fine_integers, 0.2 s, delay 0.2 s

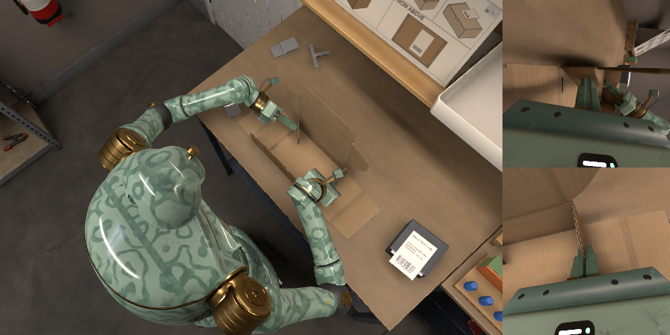R 493 -109 26, 60 0 -80, 0 -100 0, 2. L 523 113 57, 32 -79 -52, -17 -59 79, 0. Base. Camera 159 -331 1225, 14 34 -93, 77 -63 -12
49348,-10874,2564,-29802,-1,-9935,244,52336,11286,5703,21522,5,4586,0,0,0,0

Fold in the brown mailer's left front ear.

49376,-10873,1816,-29830,30,-10050,0,47766,17449,7880,22366,46,2504,0,2,12,-1
